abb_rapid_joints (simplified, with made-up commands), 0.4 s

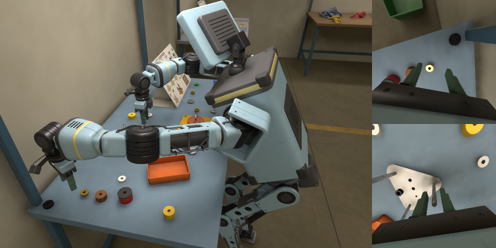R joints 127 -2 -97 64 100 -88 56, 553 55 84, 0 -1 -100, 17 -99 1, 30. L joints 138 50 -120 51 -71 85 -114, 603 538 96, 1 0 -100, 93 -36 0, 58. Torso joints 371. Base. Camera -29 984 774, 30 -77 -56, -94 -35 -1
T_ROB_R: MoveAbsJ [127.3,-2.0,-96.7,64.5,99.7,-87.6,55.9], v10, fine, tool0;
T_ROB_R: g_MoveTo 29.8;
T_ROB_L: MoveAbsJ [137.6,50.2,-119.7,50.6,-71.3,85.0,-114.2], v10, fine, tool0;
T_ROB_L: g_MoveTo 57.9;
Set_torso [370.9];
Set_base [0.0,0.0,0.0];

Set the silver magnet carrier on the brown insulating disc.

T_ROB_R: MoveAbsJ [125.8,-2.0,-99.1,65.1,99.3,-84.7,56.3], v80, fine, tool0;
T_ROB_L: MoveAbsJ [137.6,50.2,-119.7,50.6,-71.3,85.1,-114.2], v10, fine, tool0;
